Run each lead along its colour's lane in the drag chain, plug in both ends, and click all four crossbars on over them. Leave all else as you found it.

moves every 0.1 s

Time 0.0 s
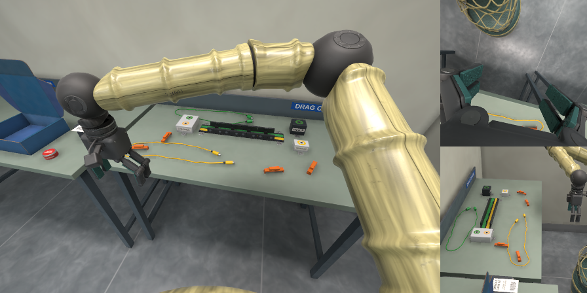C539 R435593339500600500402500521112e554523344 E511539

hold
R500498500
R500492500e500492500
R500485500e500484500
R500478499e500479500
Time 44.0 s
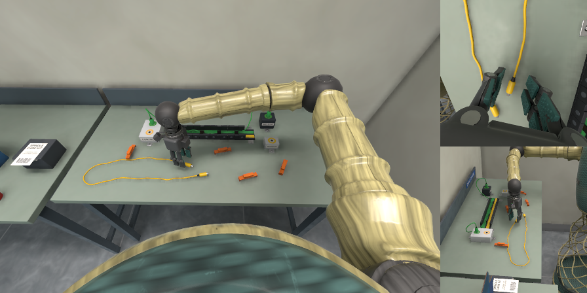C550 R461656370504600498537501593045e578581373 E492550

R500520499
R500514500
hold
R500502500
R500500500500500500460
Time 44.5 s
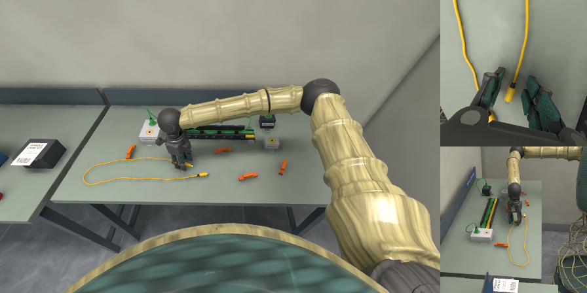C550 R462661370504600498537500593045e577584373 E492550

R500500500500500500460
R500499500500500500460
R499500499500500500474
hold
R500500500
hold
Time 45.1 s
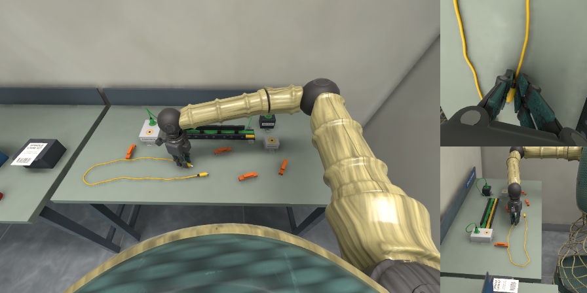C550 R462661370504600498537500593015e577584373 E492550

hold
hold
R500494500
R501487501500500499500
R504480508500497497500
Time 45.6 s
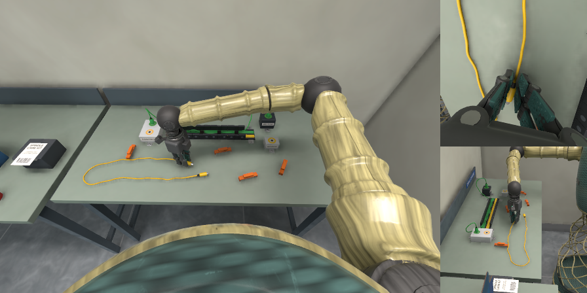C550 R462657370505600498536500593015e577582374 E492550

R508476516499494495500
R512475528497490491500
R515477538497486488500e488480502
R513476545498484486500e482480503
R508476548498483486500
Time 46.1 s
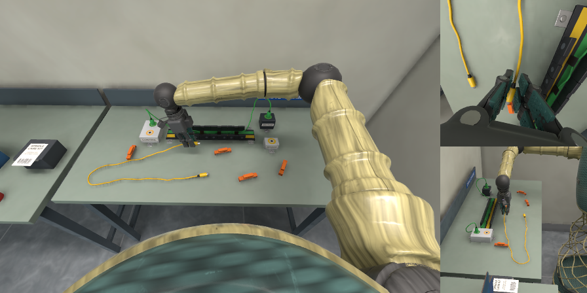C550 R469646389525597496514500599015e573574374 E492550

R501476550499483487500
R493480549501484487500e458465500
R485480549502485489500e451466499
R479481547502485490500e447468496
R476486542503486490500e443471494
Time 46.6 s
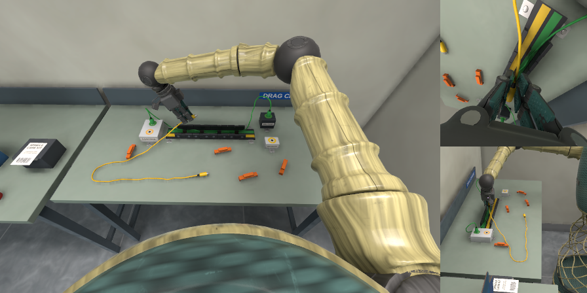C550 R463633415544590505486501599015e551555375 E492550

R475494536504488489500e441483493
R479506523504491486500e444493491
R486517510505494484500e445495489
R494526496506496483500e446493487
R501529486505499483500e456500488
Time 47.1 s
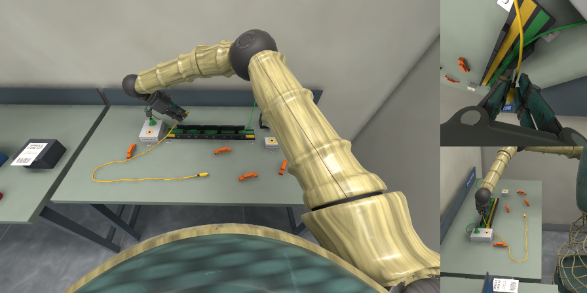C550 R456641421566574517475500597015e522550370 E492550

R512525482504500487500e479502494
R522519483503501492500e500500500
R533510484e513481500
R540506485e523475501
R543501490499503500500e531479503
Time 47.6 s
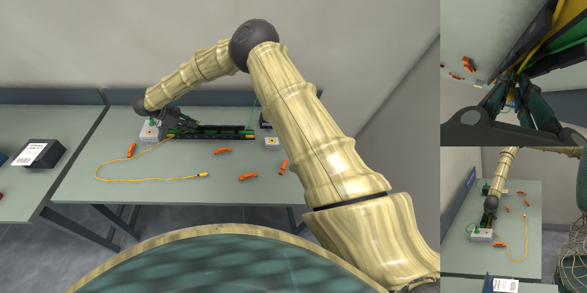C549 R471648413573566519476499597015e521544369 E492550

R545501496499505501500e537489506
R545500499499506502500
R545500499499506501500
R544498499499506501500
R544499499499506501500
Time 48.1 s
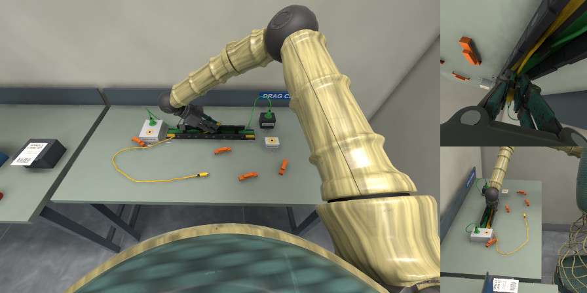C550 R493648412573568511485500599015e542539371 E492550

R545500499500506501500
R545500499500506501500
R544499499499506501500
R544499499499506501500
R544500499500506501500
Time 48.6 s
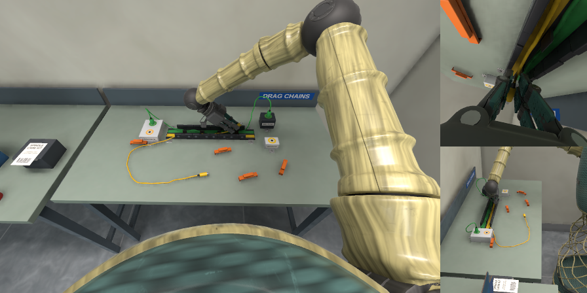C550 R519648411572570502497500600015e562535370 E492550

R544500499500506501500
R540502499500506501500
R535505498500507501500
R528511496500509500500
R522514493500512499500
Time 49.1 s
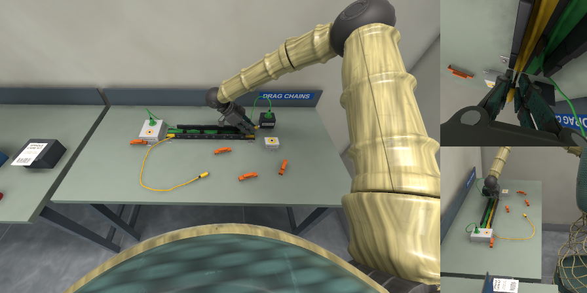C550 R538652409570571492511500599015e578535368 E492550

R514511484500516499500
R506504475500520500500
R501500471500522500500
R500500472499521500500e515506498
R500500480499515500500e512507499
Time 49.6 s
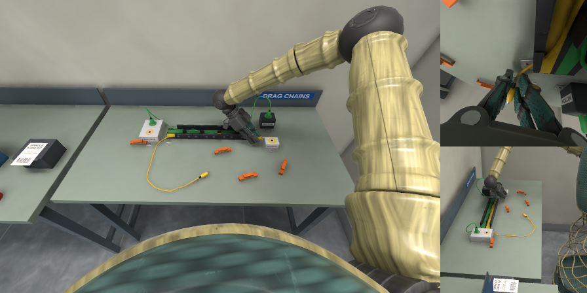C550 R541654396563571468545500589015e585538367 E492550

R500500488499509500500
R499499494500504500500
hold
R499499500500500500500
R500500500
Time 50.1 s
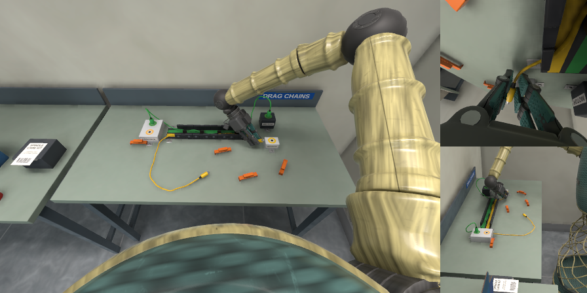C550 R541654394561571465550500587015e587539367 E492550

R500500499
R500500495500500502500
R501499489501500504500
R505499480502498507500
R510498474503496510500
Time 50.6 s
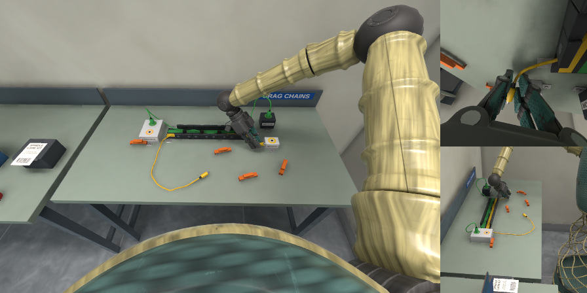C550 R542654388556576468548502588015e593538365 E492550

R521497474503493512500
R533496478504489512500
R544495486505485510500
R550494494505482508500
R552494498505481507500e563498457
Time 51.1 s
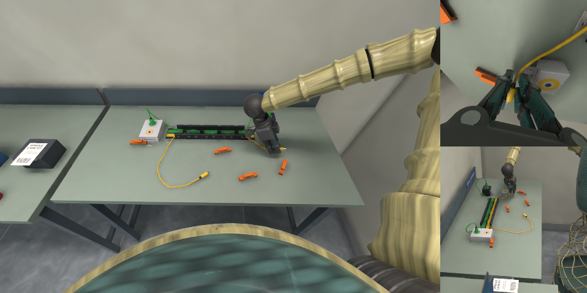C550 R563651380546588488523501597015e622532348 E492550

R551494499505482507500e564503452
R547494499505486507500e558507451
R539494500505491506500e550509454
R528493502507502506500
R517492503508514507500
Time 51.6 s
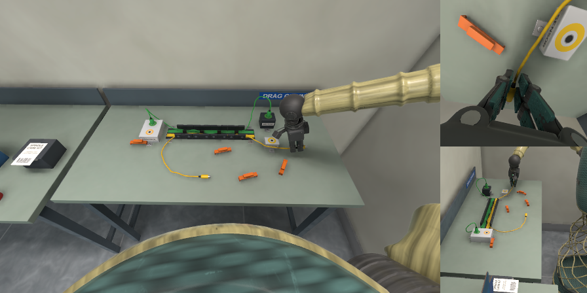C550 R584648380535594504512491599015e651536323 E492550

R505492504510525506500
R496492505512533505500
R490491506513537503500
R487491505512539502500
R486492505512539501500e490498512
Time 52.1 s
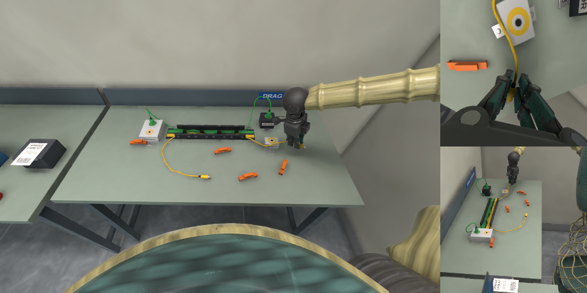C550 R581644383531595505569474568015e653537321 E492550

R486492506513538500500
R486493506515537500500
R485492506517536500500
R484493505519534501500
R484494506522531502500
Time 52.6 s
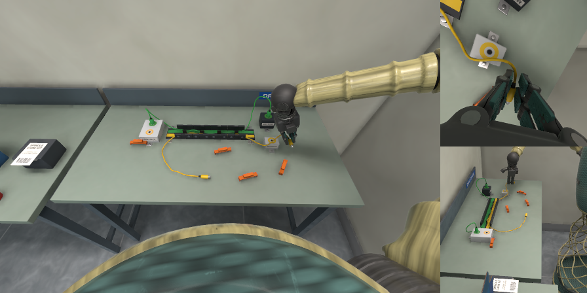C550 R573640386536593512593464502015e647534327 E492550

R486494506525524503500
R487495505527518503500e496502504
R488496504528513502500e496506506
R489497504528509501500
R491498504528504500500
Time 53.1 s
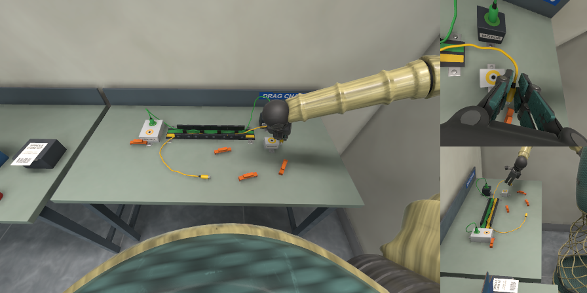C550 R567638389540579546589478461015e645535330 E492550

R492499503527500500500
R493500503526496500500
R493500503525494499500
R494500503525493498500
R494500503524491498500
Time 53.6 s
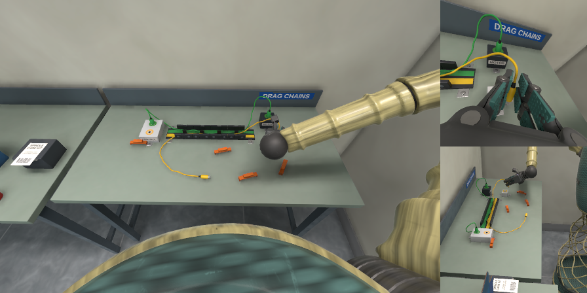C550 R563638391535548580593495463015e642541336 E492550

R495500503524490497500
R496501502523491497500
R496503502522492496500
R497504502520494496500
R498505502515497497500
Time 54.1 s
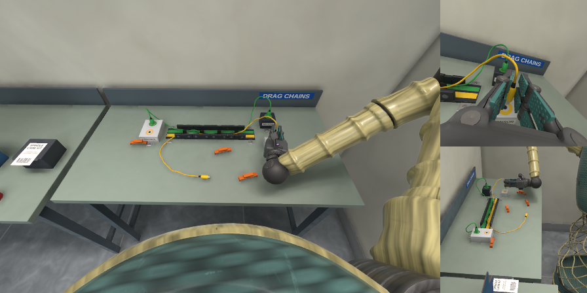C550 R561639392524512596597501476015e636551344 E492550

R500504501509499497500
R500502500504500498500
hold
hold
hold
hold
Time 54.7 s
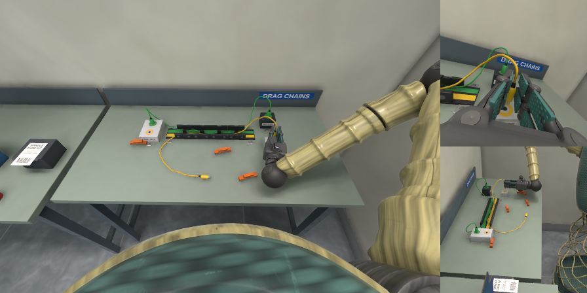C550 R561640392524506597597500476015e633554347 E492550

R500505501501500500500
R500510501502500500500
R500512501e492508507
R500512501
R500511500
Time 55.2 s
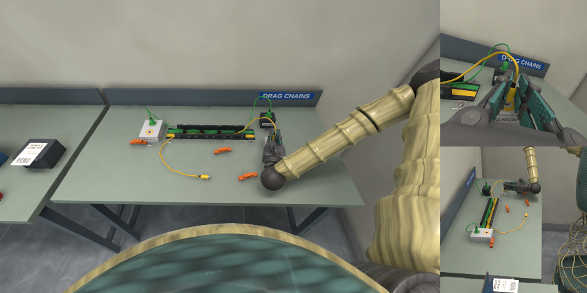C550 R561645393524504597597501476015e631557349 E492550

R500511500
R500514500
R501515500499500500500
R501517501
R501517501
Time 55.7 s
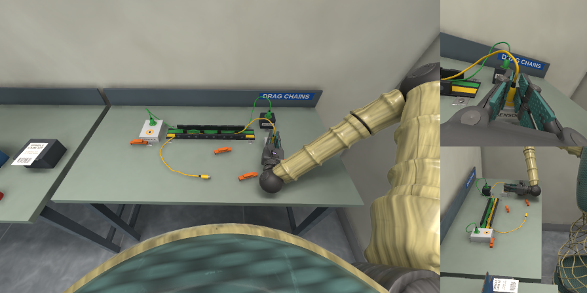C549 R561648394524500597597501476015e629561352 E492550

hold
hold
R501507501
R501499501
R501498501
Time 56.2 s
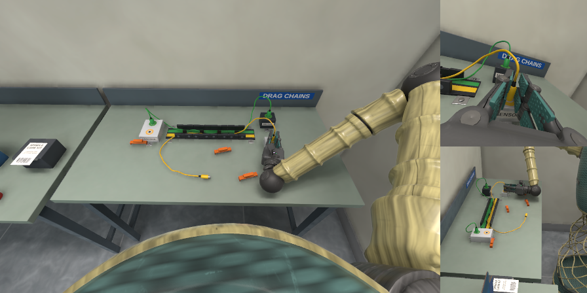C550 R561648393524503597597501476015e630560350 E492550

R500498500
hold
hold
R500498499500500500529
hold
hold
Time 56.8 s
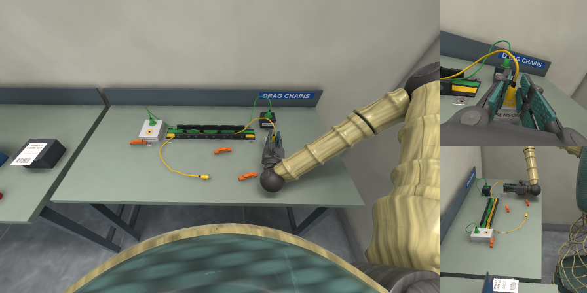C550 R561647393524504597597501476031e631560350 E492550

hold
hold
hold
R499498497
R498495493
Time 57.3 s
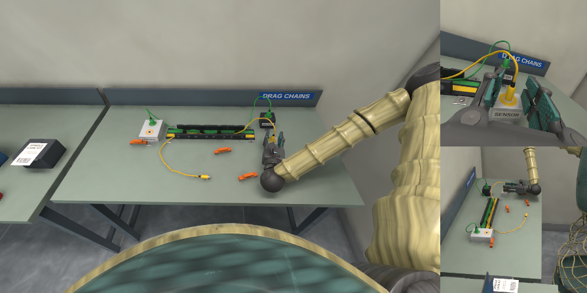C550 R561647392524504597597501476044e631559350 E492550

R494490487499500500500
R489486482e495494503
R481485485497500500500
R472488494494499500500
R462491501490496501500
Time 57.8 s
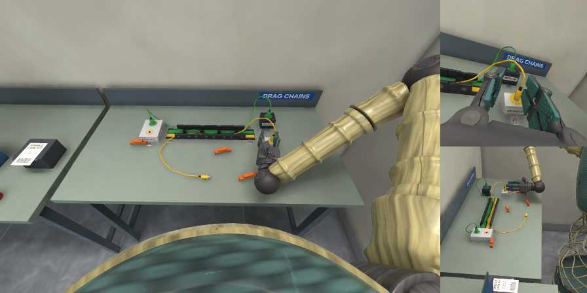C550 R551641387522511597597500478044e628557352 E492550

R453491505486494502500
R447490505483493503497e480479508
R444491505482493503500e478476509
R446493504483493502500e477480509
R452495504487494502500e477485510
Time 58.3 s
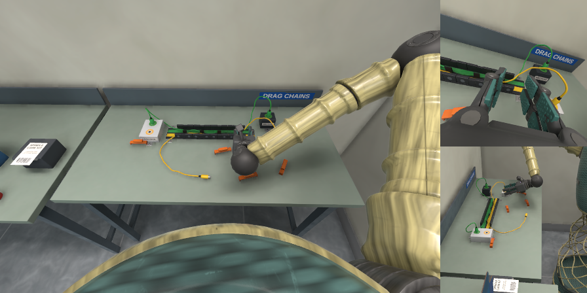C550 R524636389510540591599499489041e616547357 E492550

R454496503490494501500
R450497503493492498500
R446499502492488494500
R443500502489482490500
R443499501487479488497
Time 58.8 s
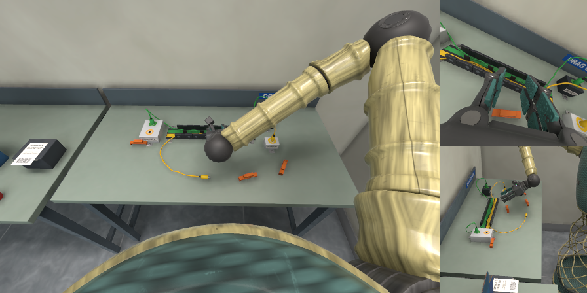C550 R496636391496555583599489512041e598540364 E492550

R443499501487478488500
R442500501486477488500
R443501501486477487500
R444500501486477487500
R444500501485477488500
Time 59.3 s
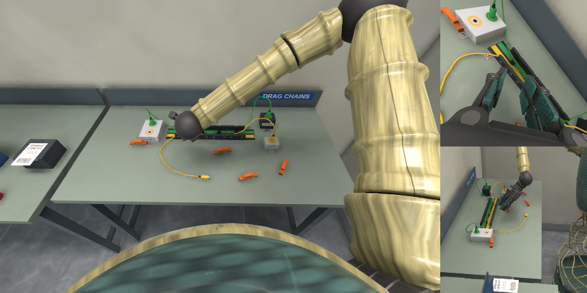C550 R465636392482577561581476554038e576526365 E492550

R444500502485477488500
R444500502486477488497
R444500502487478488500e452496500
R443500502487478488500e454511504
R444501503486478488500e455525508
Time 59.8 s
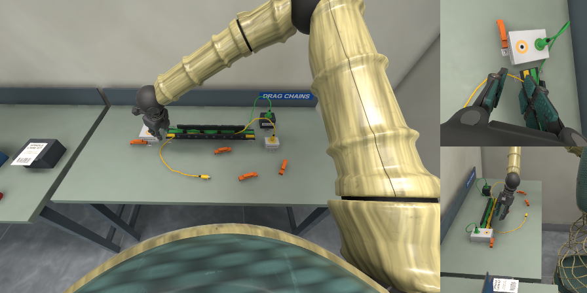C550 R434636393483594531546480587035e550521365 E492550

R444503505486477488500e453535510
R445506506486477488500e449542509
R447509509487478488500e443545504
R452510511489482490497e443544499
R458510512493487493500
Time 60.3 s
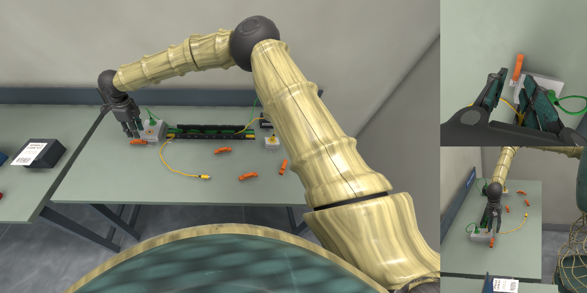C550 R407640398497600502508498600035e521543368 E492550

R468508511496492496500
R479506508
R489504506501499500500
hold
hold
